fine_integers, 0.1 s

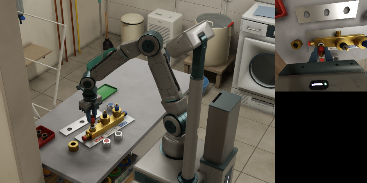R 478 113 113, -1 0 -100, -17 -98 0, 22. Base. Camera -638 1404 1387, 46 -70 -55, -84 -55 0
47787,11319,11316,31250,-2751,-87,2229,0,0,0

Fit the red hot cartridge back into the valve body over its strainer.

47793,11329,9906,31250,-2752,-99,43,-3,0,3
